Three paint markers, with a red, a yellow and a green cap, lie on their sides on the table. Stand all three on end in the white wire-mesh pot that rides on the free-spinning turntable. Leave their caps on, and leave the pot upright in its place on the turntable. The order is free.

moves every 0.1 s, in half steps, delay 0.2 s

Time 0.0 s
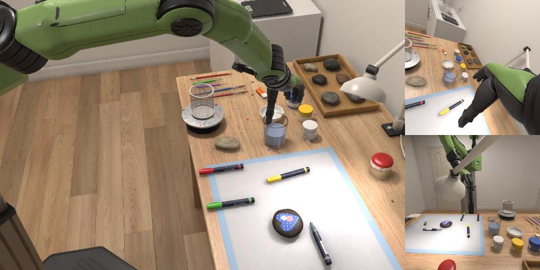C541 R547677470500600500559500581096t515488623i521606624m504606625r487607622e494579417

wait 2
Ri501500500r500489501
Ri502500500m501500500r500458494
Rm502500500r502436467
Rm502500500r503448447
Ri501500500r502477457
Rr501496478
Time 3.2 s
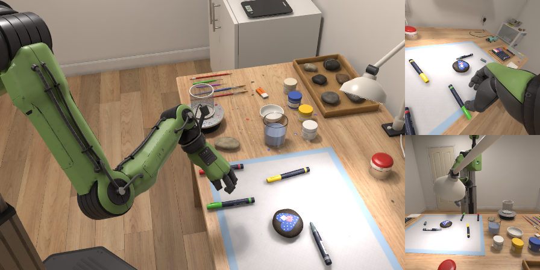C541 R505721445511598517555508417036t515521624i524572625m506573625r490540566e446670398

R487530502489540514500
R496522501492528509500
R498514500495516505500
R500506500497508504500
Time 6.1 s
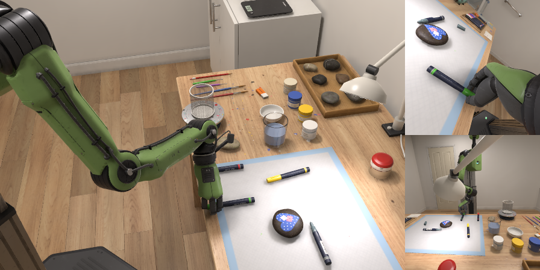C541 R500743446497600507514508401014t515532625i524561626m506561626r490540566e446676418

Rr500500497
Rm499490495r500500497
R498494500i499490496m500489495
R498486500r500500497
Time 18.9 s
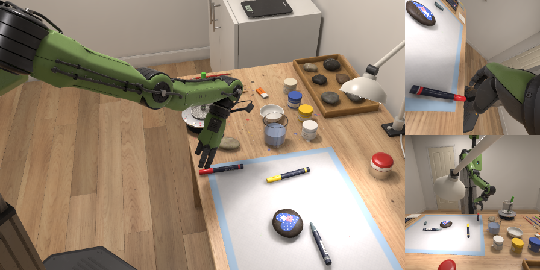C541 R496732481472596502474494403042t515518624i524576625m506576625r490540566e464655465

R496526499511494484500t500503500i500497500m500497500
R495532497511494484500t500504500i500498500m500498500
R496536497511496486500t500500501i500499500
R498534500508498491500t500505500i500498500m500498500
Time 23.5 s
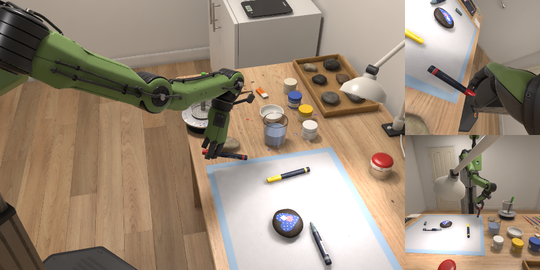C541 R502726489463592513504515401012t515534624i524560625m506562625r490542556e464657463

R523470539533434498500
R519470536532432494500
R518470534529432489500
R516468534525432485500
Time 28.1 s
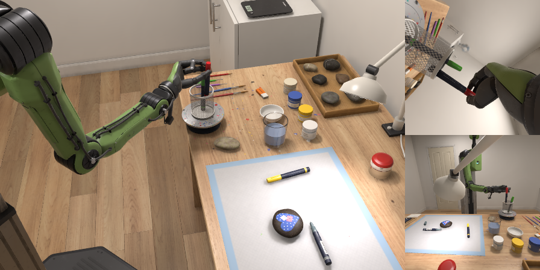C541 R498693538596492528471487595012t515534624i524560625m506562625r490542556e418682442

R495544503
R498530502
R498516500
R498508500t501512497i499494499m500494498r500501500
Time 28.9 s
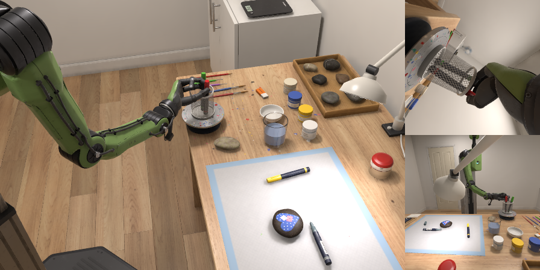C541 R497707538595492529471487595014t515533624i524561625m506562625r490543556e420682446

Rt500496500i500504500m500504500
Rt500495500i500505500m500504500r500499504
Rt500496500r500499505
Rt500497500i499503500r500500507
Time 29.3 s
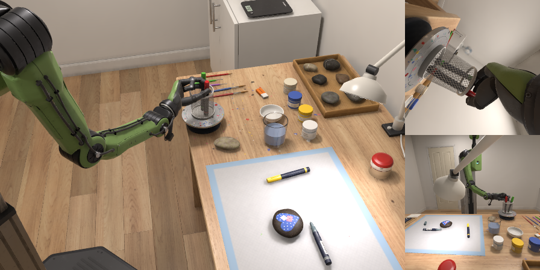C541 R497706538595492529471487595022t515528624i524565625m506567625r490542557e420682446

Rr500499506
hold
Rr500499503
hold
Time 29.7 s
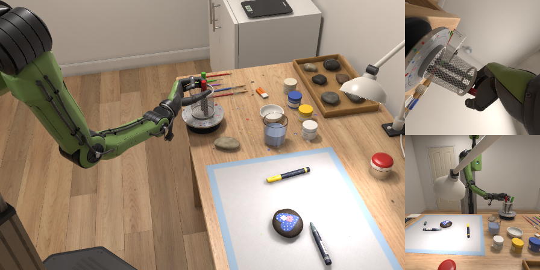C541 R497707538595492529471487595027t515526624i523568625m506568625r490541564e420682446

hold
R496496499
R494490499
R488482498
R485472495504500501500
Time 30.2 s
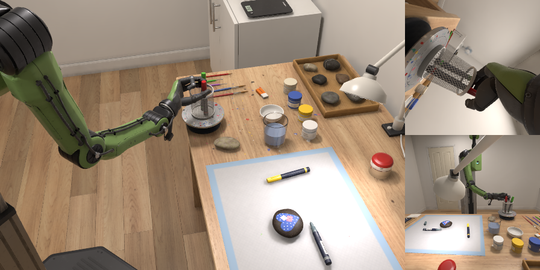C541 R496706538596492529471487595027t515526624i523568625m506568625r490540566e419682445

R485456491511498508500
R491444486518496520500
R514438480525492538500
R538442475528490553500t500496500i500504500m500504500
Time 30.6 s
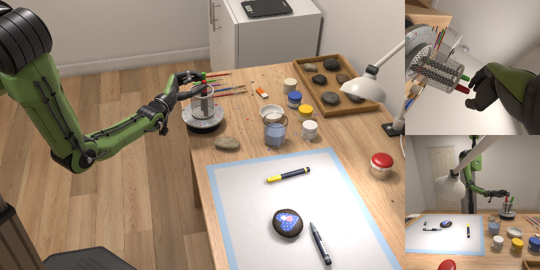C541 R493697536596497529471477593027t515526624i523568625m506568625r490540566e414683441

R555456468522492562500
R564472464514496564500
R567486460509504567500
R568498454507514569500
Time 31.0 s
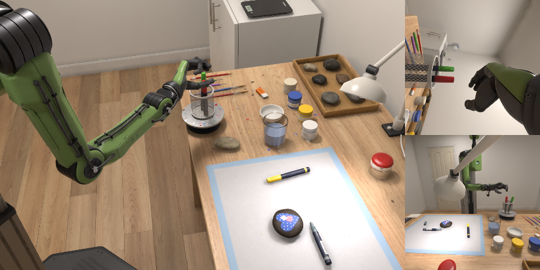C541 R506688528585538536486450585035t515522624i523572625m506572625r490540566e425683431

R569510450505522568500
R568516446503532566500
R566518444504540562500
R562518443505546558500
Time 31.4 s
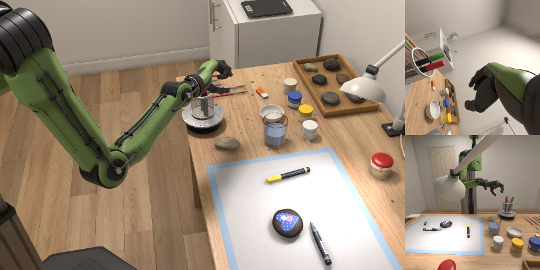C541 R519692516562575524529450582035t515522624i523572625m506572625r490540566e441678424

R560518443506550554500
R556520442507554548500
R552522443508558544500
R548522442508560542500
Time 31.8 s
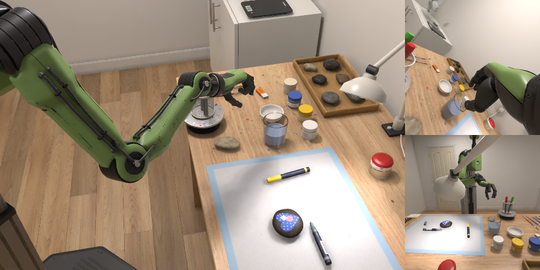C541 R530698503535593510574466559035t515522624i523572625m506572625r490540566e453673423

R544520441507562538500
R540520441505564536500
R538518442506566532500
R534520443504566529500
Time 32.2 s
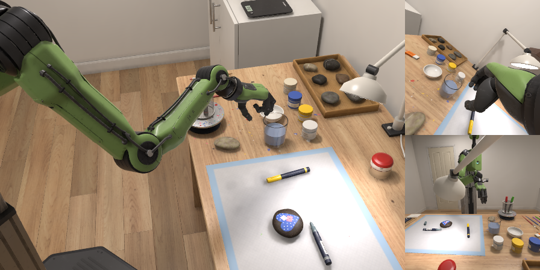C541 R537703492513599505597486521035t515522624i523572625m506572625r490540566e461668427

R530520443503566527500
R527516444504568523500
R523514447504570521500
R518514451502570521500
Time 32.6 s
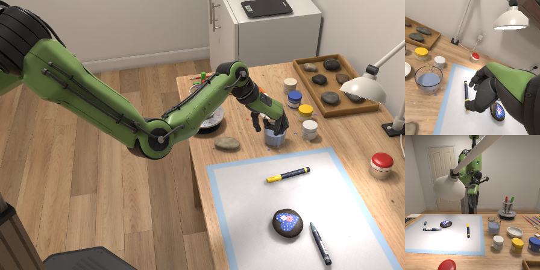C541 R543707480495600508595507470035t515522624i523572625m506572625r490540566e467663432

R513512456501568516500
R509510463501566515500
R506506471502560513500
R502504482500550508500
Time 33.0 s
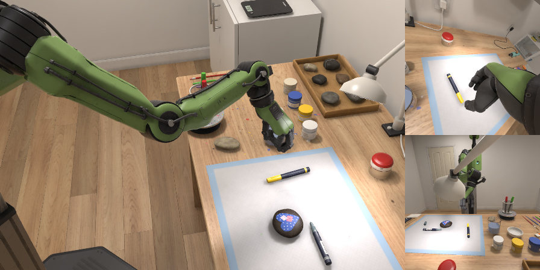C541 R546710471487598516561521423035t515522624i523572625m506572625r490540566e474656440

R498502489501538504500
R497500495500526502500
R498500498500514502500
R500500498500506502500
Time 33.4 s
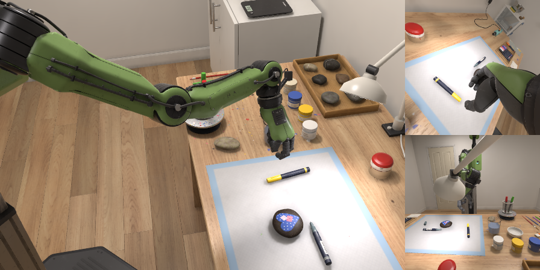C541 R546711469488597520538523410035t515522624i523572625m506572625r490540566e477651445

hold
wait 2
R498502500
R500516502e498518498
R500532502e500536500
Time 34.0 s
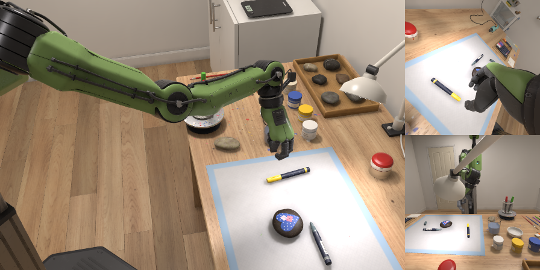C541 R546711469488597520537523410035t515522624i523572625m506572625r490540566e478650446

R500546502e500546500
R502552500e500544500
R500554500e500544502
R500548500e498544500
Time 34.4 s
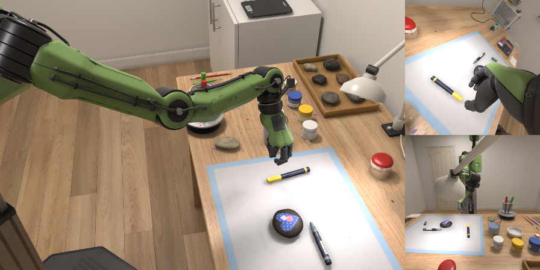C541 R546721469488597520537523410035t515522624i523572625m506572625r490540566e478659446

R500542502e498544500
R500532502e501544496
R500516500e501528496
hold
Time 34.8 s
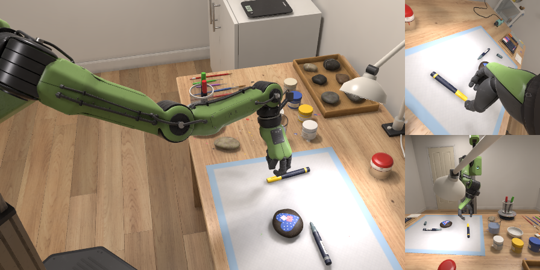C541 R546730469488597520537523410035t515522624i523572625m506572625r490540566e478669446

hold
hold
hold
R500512502t500501500i500499500m500499500
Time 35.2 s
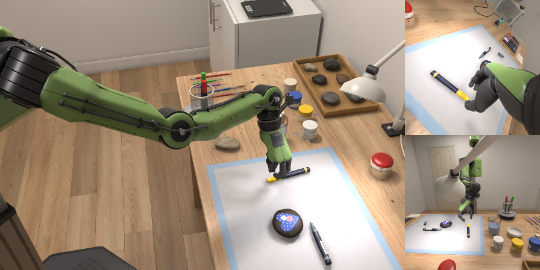C541 R546730469488597520537523410035t515522624i523572625m506572625r490540566e478670446

R500526502502502498500t500504500i500498500m500498500
R500540500503502496500t500502500i500497500
R500548500505500497500t500505499m500498499r500500499
R500542500t500499500i501500500m501500500r499500500
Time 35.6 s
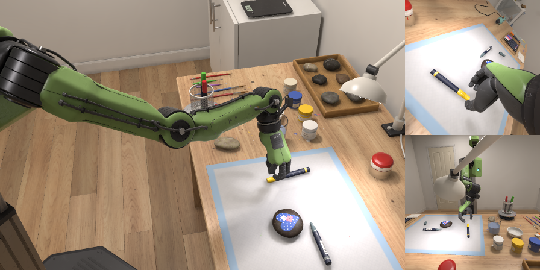C541 R546734469489597521536524410032t515524624i523571625m506571625r490540566e477670446

R500530500502500498500t500504499i500498499m500498499r500500499
R500518500502500498500t500500501i500497500m500498501r500500501
R500510500t500502500i500498500m500499500r501500500
R500504500500500498500t501507499i500496500m500497499r500501498
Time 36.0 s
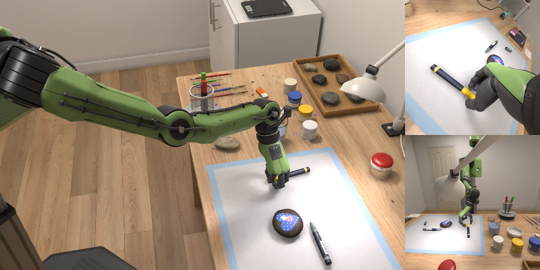C541 R546743469490597524537526411028t515526623i524569625m506569625r490540566e477670448

Rt500501500i500501500m500499500r500501500
Rt500506499i500497500m500497500r500500499
Rt499499501m500499501r500499502
Rt500502501i500497501m500496501
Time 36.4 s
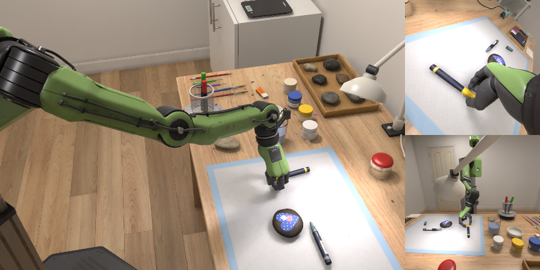C541 R546743469491597524537526411021t515530623i523566625m506567625r490541565e477670448

Rt500501501i500496500m500496500r500500501
Rt500503500i500496500m500495500
Rt500499500i500495500m500495500
Rt500499500i500495500m500495500
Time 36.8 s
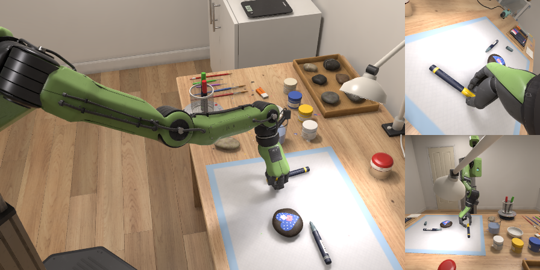C541 R546743469491597524537526411016t515531624i524563625m506562625r490540566e477670448

Ri500494500m500495500
Ri500494500m500497500
Rt500502499i500498499m500499499
Rt501510498i499496498m500496498r500500499
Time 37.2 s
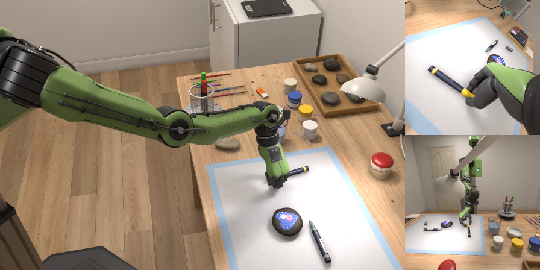C541 R546743469491597524537526411014t515529625i524558626m506557626r490540566e477670448

Rt501511498i499496498r500500497
hold
Rr500500497
R498496502r500501498
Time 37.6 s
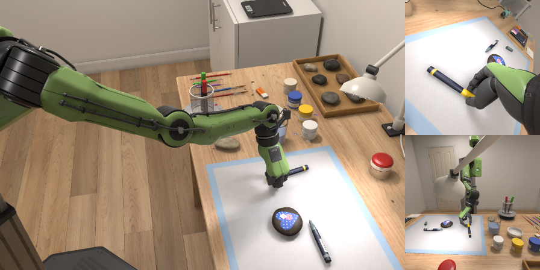C541 R546743469491597524537526411012t515530625i524558625m507557625r490540564e477670448

R500488502498500502500
R500474500
R500460500496502501500
R498454500495502503500
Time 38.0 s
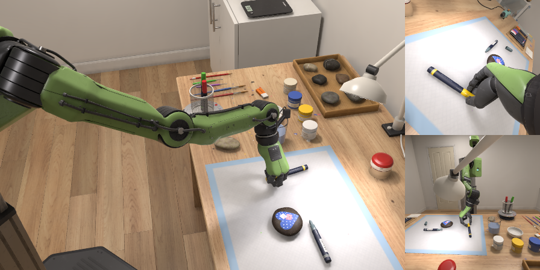C541 R546740470490597523537525410011t515531625i524558626m507557625r490541562e477670447

R500456500t501510497i499495498m499495498r500500499
R502468500498500502500t501511497i499494498m499494498r500500498
R500484500
R500494500
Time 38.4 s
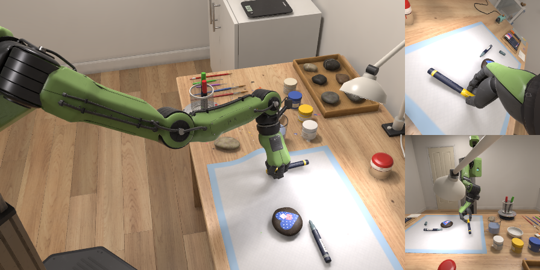C541 R546732469489597521536523410011t515531625i524557625m506557625r490541561e477670446

hold
hold
R501492506500492498500
R502482511501482496500
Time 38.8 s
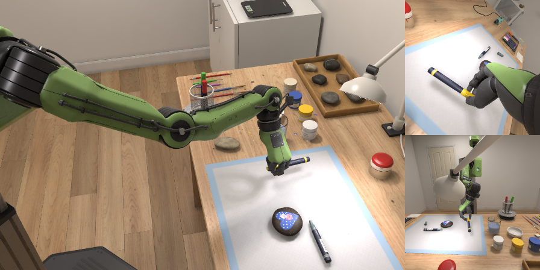C541 R546731469489597520536523409011t515531625i524557625m506556626r490541560e478670446

R504466519502468492500
R507452528500452488500
R503442535499440484500
R496436540498434481500
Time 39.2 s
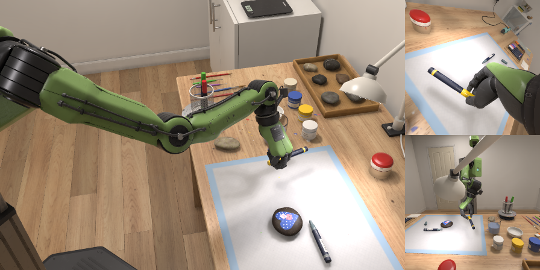C541 R547722474490598518562520424011t515531625i524557625m506556626r490541560e476673442

R490436541494432478500
R482440541492432478500
R475446544490432478500
R469450545488432477500
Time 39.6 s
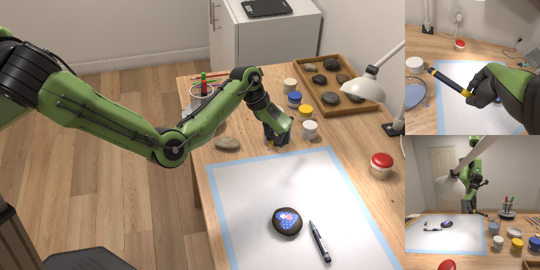C541 R545708482499600509594504466011t515531625i524557625m506556626r490541560e472678435

R463456544487434475500
R458458545485434475500
R456460546483436472500
R452462546482436470500
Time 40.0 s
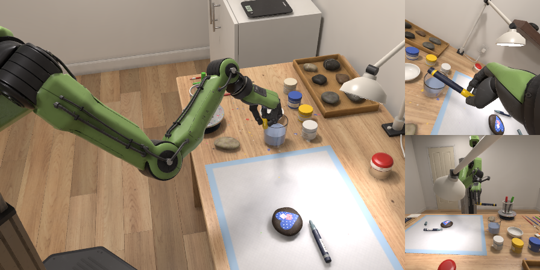C541 R539700490514599502599486510011t515531625i524557625m506556626r490541560e468682430

R448464545482438468500
R446464544480440466500
R442464546481442464500
R440466545482444460500
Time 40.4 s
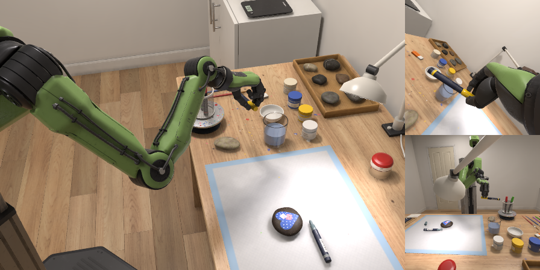C541 R528690501541591499572468561011t515531625i524557625m506556626r490541560e462687427

R438468545480444455500t500511497r500501499
R436470546481448453500
R434472546481452451500
R432472546482454447500
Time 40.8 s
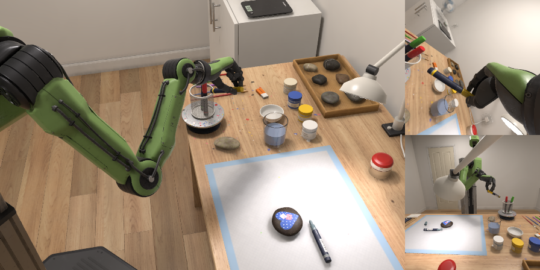C541 R517682510565576508535462586011t515531625i524557625m506556626r490542559e453693428

R432474546483458444500
R432476546485464442500
R436478546487472442500
R442480544489480445500
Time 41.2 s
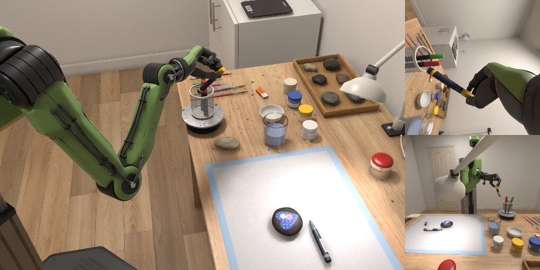C541 R503675520586545523491469595011t515531625i524557625m506557626r490542559e437700433

R452486537489488451500
R463490533492494460500
R473494525494498470500
R482496519496500479500
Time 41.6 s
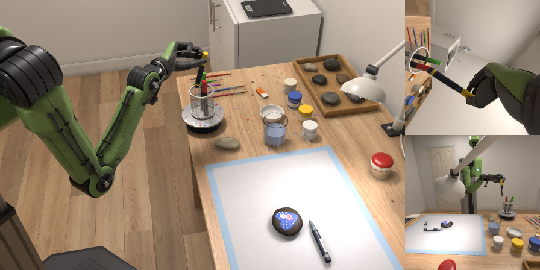C541 R493670529595514530473484595011t515531625i524557625m506557626r490542559e419703441

R490498510496500489500
R495500505499500496500
hold
hold
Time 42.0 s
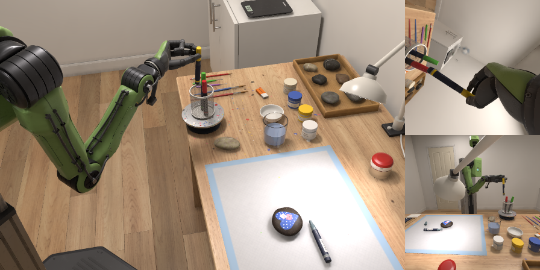C541 R491670531595505530471489595011t515531625i524557625m506557626r490542559e413702444

hold
R500508502500500498500
R498518502503500496500
R495538503505502497500
R495554507507502497500
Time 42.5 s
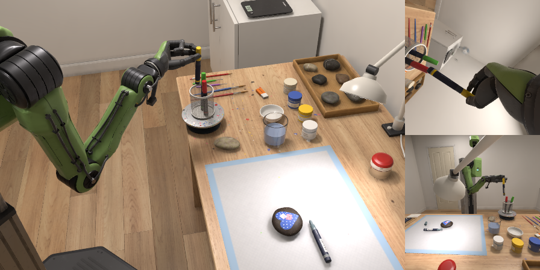C541 R491672532596503529471489595011t515531625i524557625m506557626r490542559e412703443

R494566511
R495574513
R497578514
R498578512
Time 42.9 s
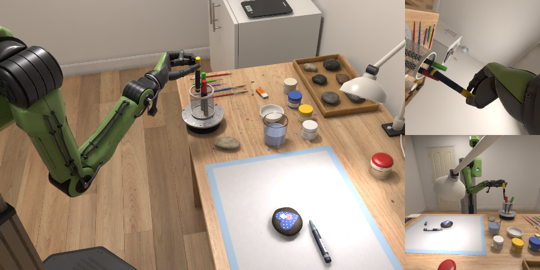C541 R489683533596501528472486595011t515531625i524557625m506557626r490542559e408703441

R498570512
R498560512
R498544510
R499530506m500494497
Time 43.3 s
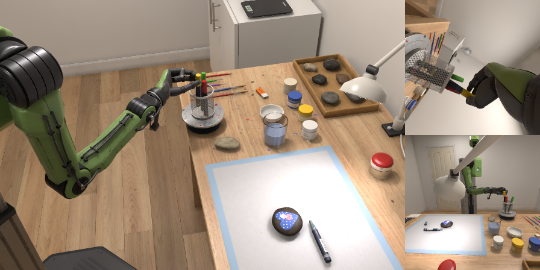C541 R489699536596501528472486595011t515531625i524557625m506557626r490542559e407703440

R500516502
R500508500500500500500t501508498i499496499m500495498
R500504500t500503499i500499499m500498499
Rt500499500i500501500m500501500
